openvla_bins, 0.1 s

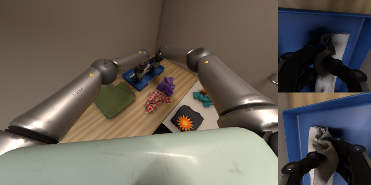R 126 -265 919, -15 6 99, 67 74 6, 6, tips 0 -7 142, 23 6 145, 0 17 147, -23 7 143. L -14 -146 848, -14 20 97, -68 -73 5, 7, tips 0 7 143, 23 -9 144, 0 -18 147, -23 -9 144. Base. Head -5 58. Camera 1481, 0 -52 -85

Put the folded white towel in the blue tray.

129 132 130 126 129 128 0 128 128 128 128 128 128 128 128 128 128 128 128 130 131 131 127 129 128 0 128 128 128 128 128 128 128 128 128 128 128 128 128 128 128 128 128
